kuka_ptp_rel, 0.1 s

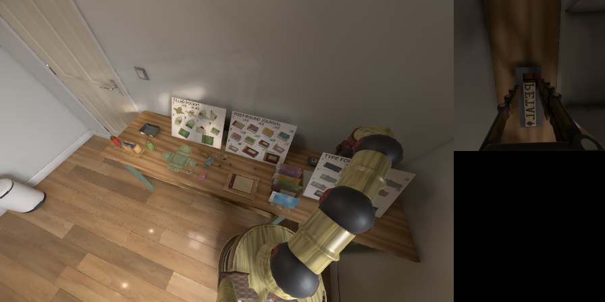R joints 42 51 21 54 0 54 -115, 593 -515 54, 0 0 -100, -96 29 1, 45. Torso joints 265. Base. Camera 53 184 928, 58 1 -81, 1 -100 0

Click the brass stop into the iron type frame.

PTP_REL {A1 -0.95, A2 -2.60, A3 0.57, A4 2.09, A5 0.00, A6 -0.11, A7 0.72}
